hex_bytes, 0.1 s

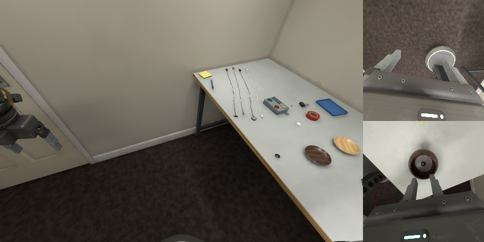R 739 470 -31, 0 100 0, 100 0 8, 32. L -449 406 268, 0 100 0, 100 0 8, 110. Camera 631, 0 73 69, 100 0 0

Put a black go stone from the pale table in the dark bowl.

done
